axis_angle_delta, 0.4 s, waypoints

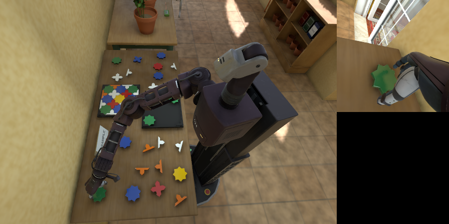R 604 49 42, -1 0 -100, 85 53 -1, 48, tips 13 -2 105, 13 82 105, 5 36 62, -9 34 55, -18 33 50. Base. Camera 383 260 979, -21 -49 -85, -95 31 6

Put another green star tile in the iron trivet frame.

position: 1.1 0.8 -0.7; rotation: -0.03 -0.28 -0.96 2.5; gripper: 4.9; thumb: 0.0 0.1 0.0; index: 0.0 0.0 0.0; middle: 0.0 0.0 0.0; ring: 0.0 0.0 -0.1; little: 0.0 0.0 0.0
base: 0.0 0.0 0.0
